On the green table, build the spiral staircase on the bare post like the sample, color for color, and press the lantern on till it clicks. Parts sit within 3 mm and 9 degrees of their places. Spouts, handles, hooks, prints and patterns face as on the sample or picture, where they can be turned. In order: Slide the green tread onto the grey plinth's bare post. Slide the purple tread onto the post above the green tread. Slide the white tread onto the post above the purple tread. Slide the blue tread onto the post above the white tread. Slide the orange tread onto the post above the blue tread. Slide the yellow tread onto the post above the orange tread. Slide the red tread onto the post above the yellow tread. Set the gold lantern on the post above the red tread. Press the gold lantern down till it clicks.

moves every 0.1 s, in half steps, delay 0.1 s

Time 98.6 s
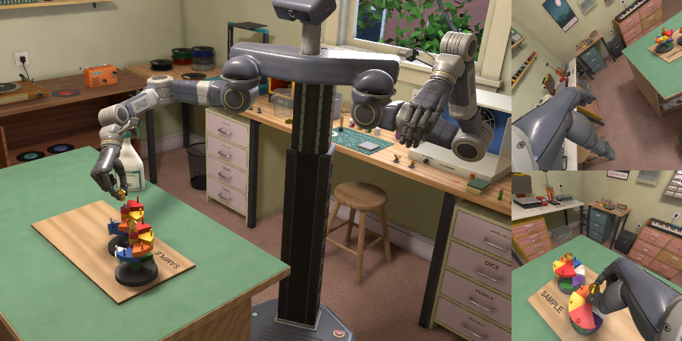C526 R413678578541588477451499413004t515533624i516560625m506545563r490543556l478542551e426633687 L604616546494600500564504577096t515512623i521394624m504394625r487393622l472396602e657633583

R502512504
hold
hold
R502498502
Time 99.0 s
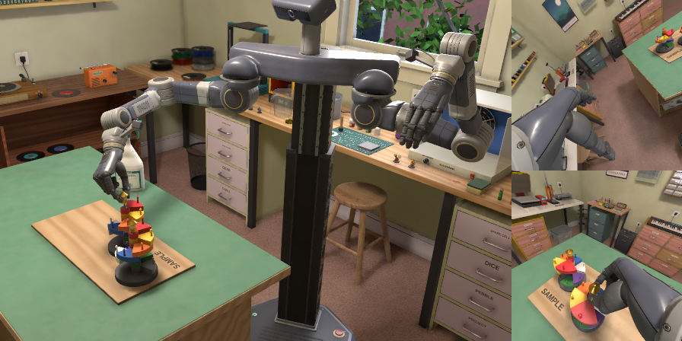C526 R413680578541588477451500413004t515533624i516560625m506545563r490543556l478542551e427635689 L603616546494600500564504577096t515512623i521394624m504394625r487393622l472396602e656633583

hold
hold
R502502502498500500500
R502504502496500502500
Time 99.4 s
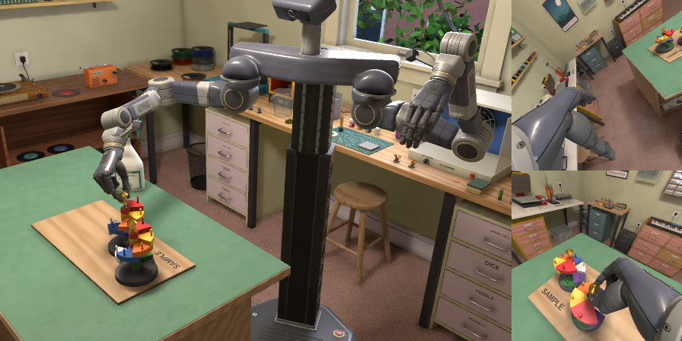C526 R413680578541588477451499413004t515533624i516560625m506545563r490543556l478542551e427635689 L604616546494600500564504577096t515512623i521394624m504394625r487393622l472396602e657633583

R502506504496500502500
R502506504
R502508502
R502508500
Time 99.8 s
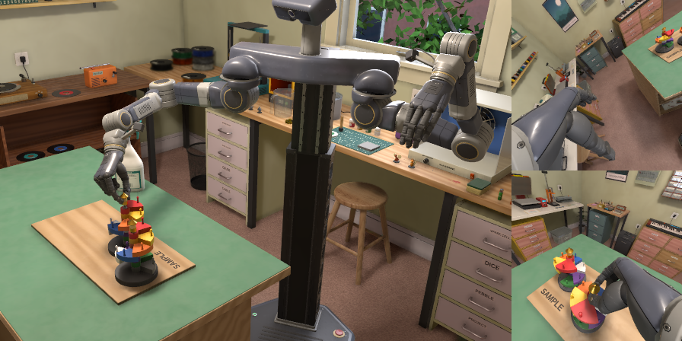C526 R413682579540588475451497413004t515533624i516560625m506545563r490543556l478542551e428637690 L604616546494600500564504577096t515512623i521394624m504394625r487393622l472396602e657633583

R502508500
hold
hold
Rt500509498
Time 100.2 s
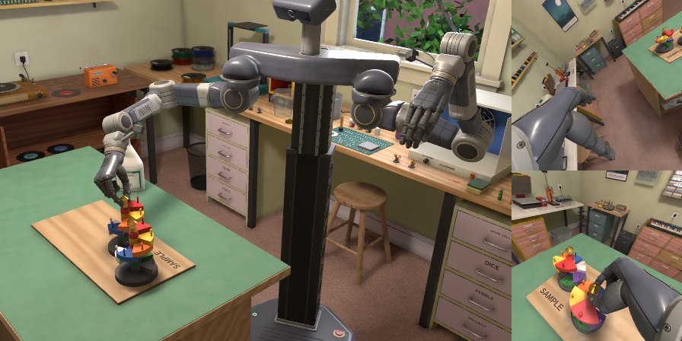C526 R413683578540588475451497413004t515533624i516560625m506545563r490543556l478542551e428638690 L604616546494600500564504577096t515512623i521394624m504394625r487393622l472396602e657633583

Rt500504499i501495499
R500500502t501500500i500501500
Rt501499500i500502500
Rt500497500i499503500
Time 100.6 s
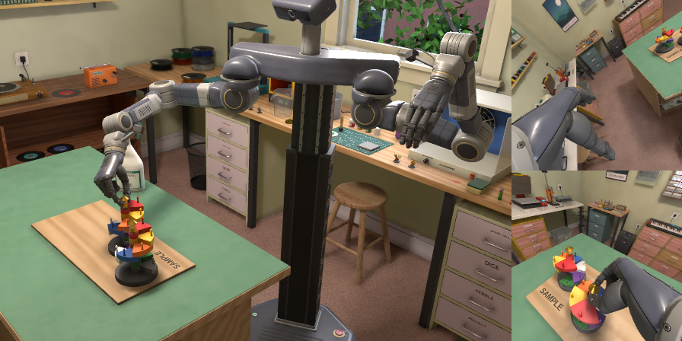C526 R413683579540588475451497413006t515532624i516561625m506545563r490543556l478542551e428638690 L604616546494600500564504577096t515512623i521394624m504394625r487393622l472396602e657633583

Rt500496500i500503500
Rt500495500i500504500m500499503r500498502l500499501
Rt500496500i500504500m500498504r500499504l501497503
Rm500499508r500498507l501498505
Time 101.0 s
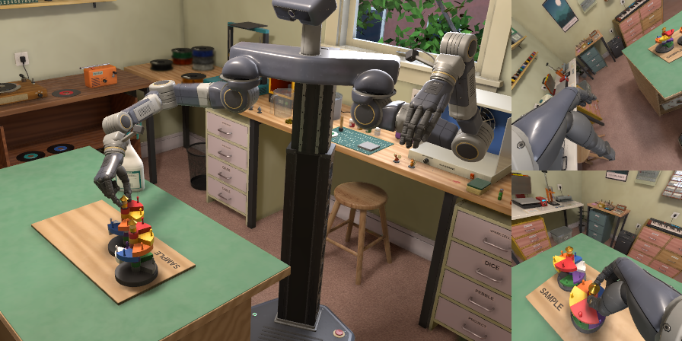C526 R413683579540588475451497413012t516528624i516565625m506544564r490542557l478541552e428638690 L604616546494600500564504577096t515512623i521394624m504394625r487393622l472396602e657633583

Rl500499503
R502498502r500500504l500500502
R500494504t500495500i500504500m500500502r500500502l500500502
R496488506m500500502r500500502
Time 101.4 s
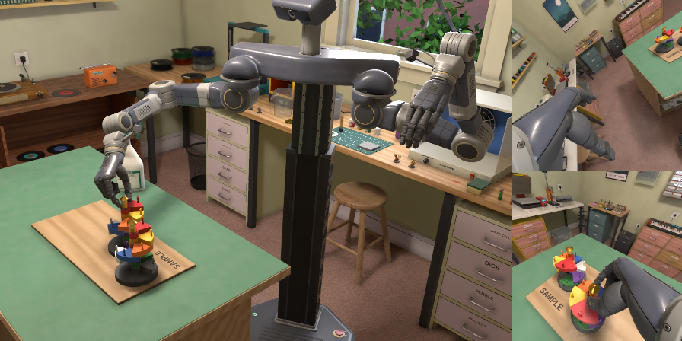C526 R413683579540588475451497413014t515526624i515568625m507544571r490541563l478539556e428638690 L604616546494600500564504577096t515512623i521394624m504394625r487393622l472396602e657633583

R492474508498502502500m500500502r500500502
R485460511498502504500m500500502r500500502l500500502e500476506
R490458505500504508500r500499501
R500464496497506516500r500499501
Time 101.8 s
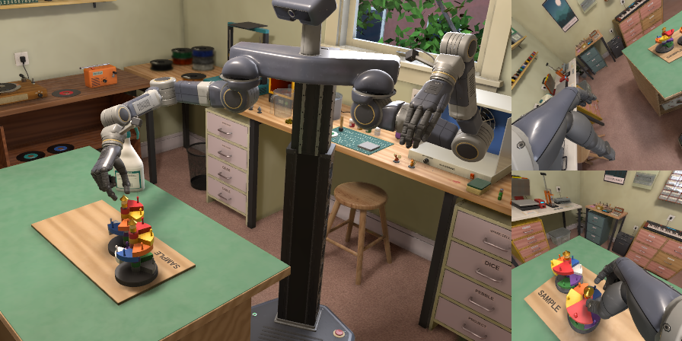C526 R411677580538589474450495413020t515522624i515571625m507543573r490541565l478539558e428635691 L604616546494600500564504577096t515512623i521394624m504394625r487393622l472396602e657633583

R507470486495510524500l501500501
R511470481494512530500
R513472481494510530500
R513478485495506524500e498454492
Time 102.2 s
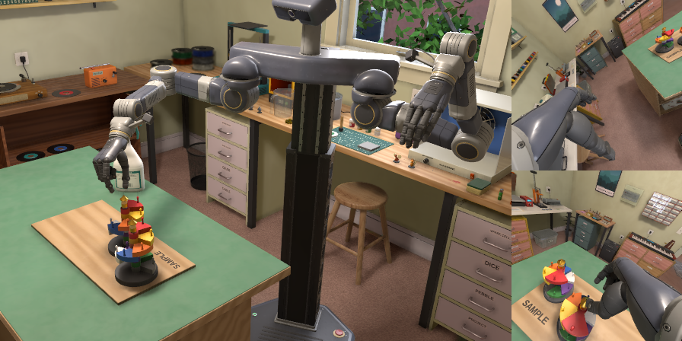C526 R411670576518593468446483418021t515522624i515571625m507543574r490540566l479539559e428626692 L604616546494600500564504577096t515512623i521394624m504394625r487393622l472396602e657633583

R509484490495504516500
R504492496498502508500
R502496500
R502498500500500502500
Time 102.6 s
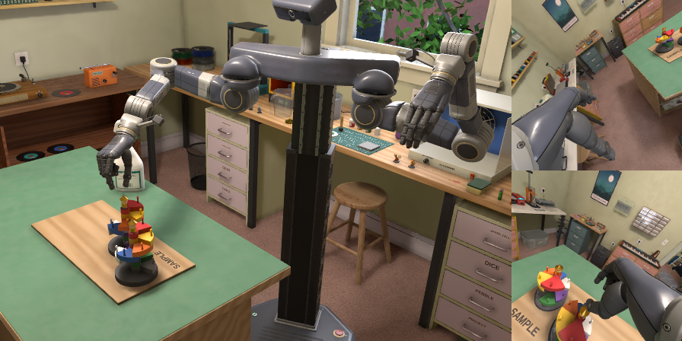C526 R412668574508594466446475420021t515522624i515571625m507543574r490540566l479539559e428619691 L604616546494600500564504577096t515512623i521394624m504394625r487393622l472396602e657633583

hold
hold
hold
Rt506503501i500504500m500500502
Rt530517497i500518500m499502518r500499508l500500502
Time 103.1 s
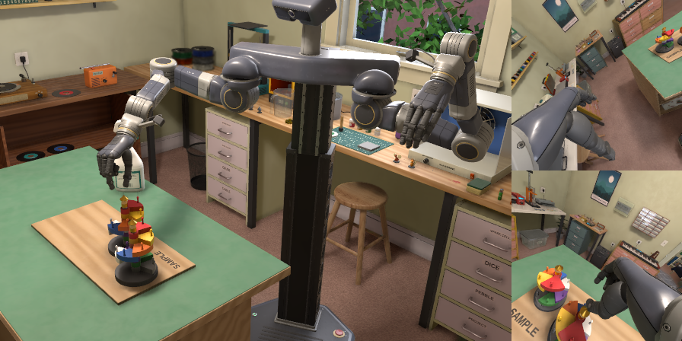C526 R412668574507594466446475420021t515522624i515571625m507543574r490540566l479539559e428619691 L604616546494600500564504577096t515512623i521394624m504394625r487393622l472396602e657633583

Rt548537485i503550489m496533548r498512538l499500516
Rt546555467i508559479m497586542r493557553l491524541
Rt520563456i509551473m499605510r492600526l481567536
Rt491552462i509526481m501581481r495589499l481582510
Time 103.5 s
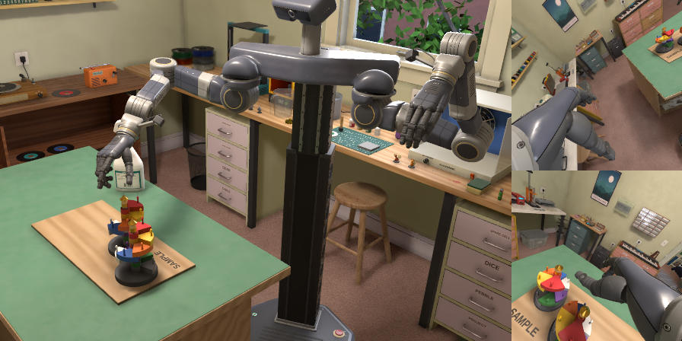C526 R412668574507594466446475420032t568563605i520625613m502595627r486567616l477547589e428619691 L604616546494600500564504577096t515512623i521394624m504394625r487393622l472396602e657633583

Rt484530477i505511490r498551481l485560488
Rt492509494i503504495r500515489l498522487
Rt496502500r500506494l501505495
R500506502500502502500r500505495l501504495
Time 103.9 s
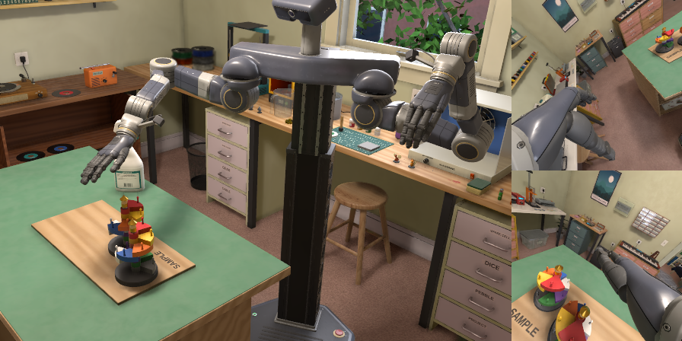C526 R412668574507594466446475420030t558603575i527642598m504653603r482641602l459619590e428619691 L604616546494600500564504577096t515512623i521394624m504394625r487393622l472396602e657633583

R500518500500502506500t497502499
R500536496497502514500
R500556492495504524500t501500499
R503568488494506530500
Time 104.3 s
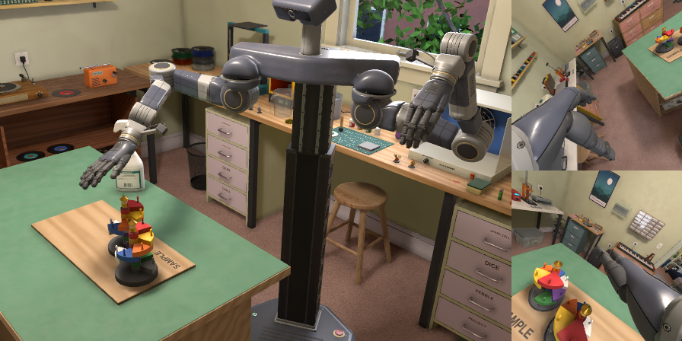C526 R412674573499594465447470421029t556604575i527643597m504653602r482645597l460623585e427623691 L604616546494600500564504577096t515512623i521394624m504394625r487393622l472396602e657633583

R501572486494506532500t501500500
R501570488492504528500t499500500e531626490
R500566492495502522500
R500554496497502514500t498501500
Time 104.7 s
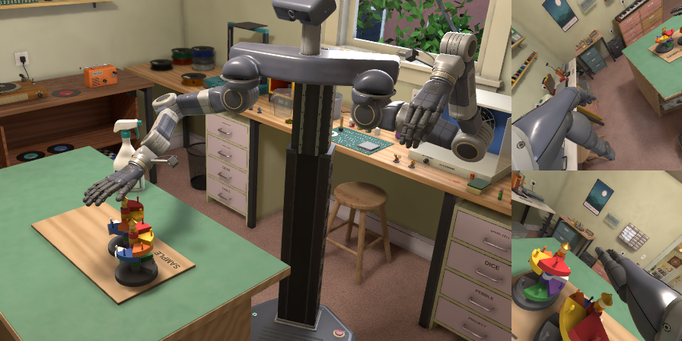C526 R411690569479589460452455425030t557603574i527643597m504653602r482645597l460623585e431651689 L604616546494600500564504577096t515512623i521394624m504394625r487393622l472396602e656633583

R500542502t500501500
R500530502
R500524502t498501500
R500524502t501500500
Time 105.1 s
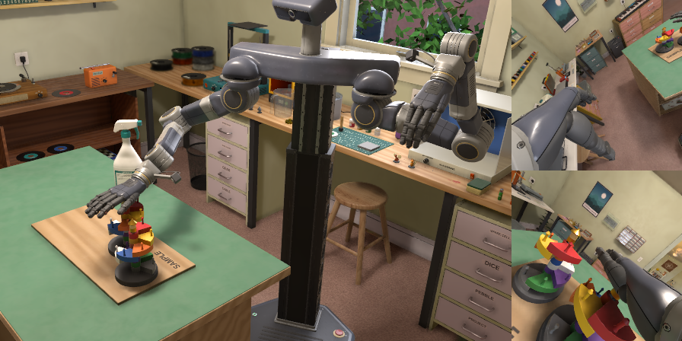C526 R411698569475588460453453425029t557604574i527643597m504653602r482645597l460623585e437663689 L604616546494600500564504577096t515512623i521394624m504394625r487393622l472396602e657633583

R500532502t499500500
R498538502t502499500
R494540500t499500500
R496540500
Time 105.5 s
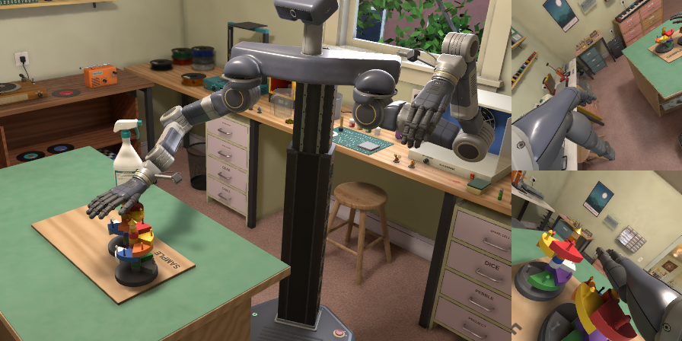C526 R412698569475588461454453425029t556604574i527643597m504653602r482645597l460623585e437663688 L605616546494600500564504577096t515512623i521394624m504394625r487393622l472396602e656633583

hold
hold
R494528500
R494512500
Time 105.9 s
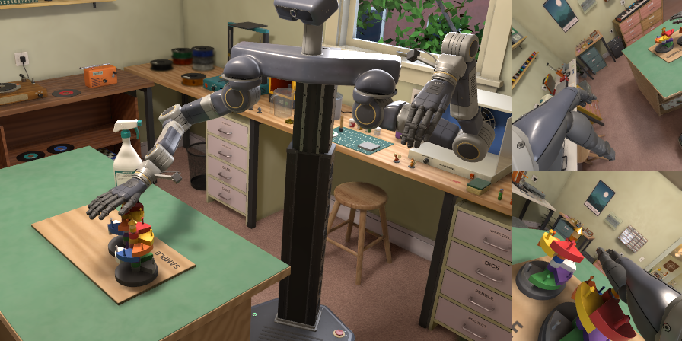C526 R412698570476589462453455424029t555604574i527643597m504653602r482645597l460623585e436661688 L605616547494600500564504577096t515512623i521394624m504394625r487393622l472396602e656633583

R494482498
R498452500e492478506
R508434508
R519436521
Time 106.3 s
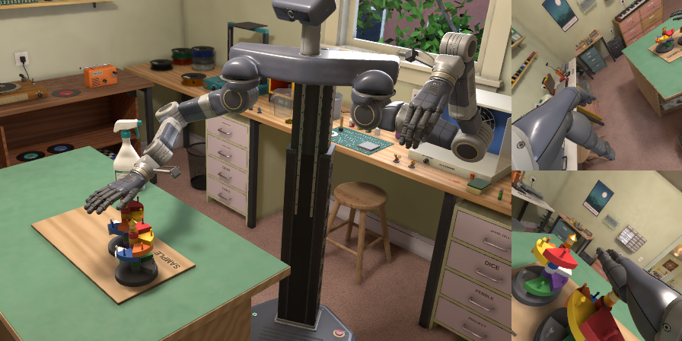C526 R411692569476589461453454425029t555604574i527643597m504653602r482645597l460623585e434658688 L603616545494600500564504577096t515512623i521394624m504394625r487393622l472396602e656633583

R536444536
R549452547
R547462549
R542470543e512468537
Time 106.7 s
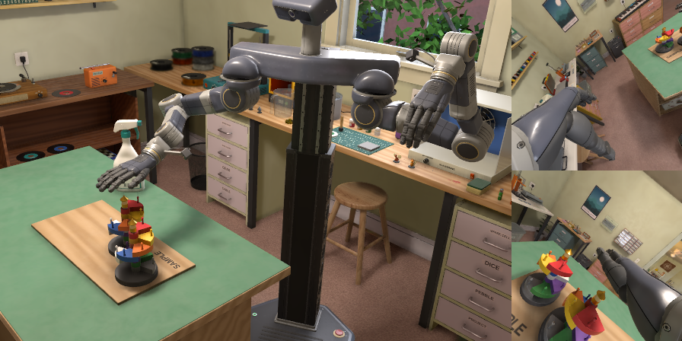C526 R420680577475588460453453426029t555604574i527643597m504653602r482645597l460623585e436653695 L604616546494600500564504577096t515512623i521394624m504394625r487393622l472396602e657633583

R538474538e494420530
R538474536e481366521
R538474536e485346509 Le500502500
R526482528e494384500
